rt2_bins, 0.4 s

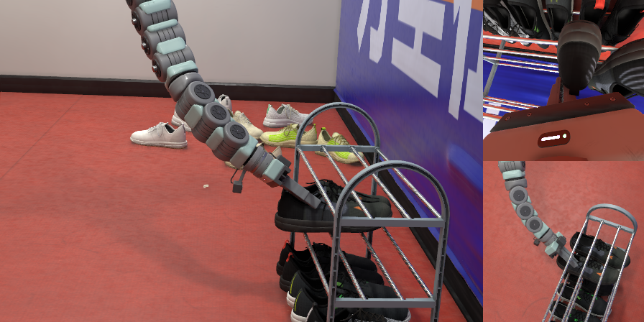R 560 -181 290, 83 -10 -55, -12 93 -34, 4. Camera 343 -2039 891, 2 97 -26, 100 -1 4

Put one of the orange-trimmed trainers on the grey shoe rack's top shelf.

0 59 113 138 128 126 128 254
